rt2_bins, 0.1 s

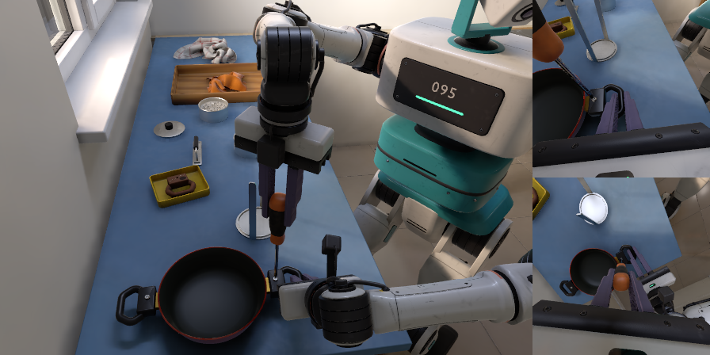R 542 -40 237, -1 0 -100, -33 94 0, 28. L 500 -12 44, -38 -60 -70, -84 54 0, 13. Base. Camera 856 266 660, -53 -57 -63, -74 67 2

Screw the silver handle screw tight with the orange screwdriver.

0 128 128 126 128 128 121 218 128 128 128 128 128 128 254 128 128 128
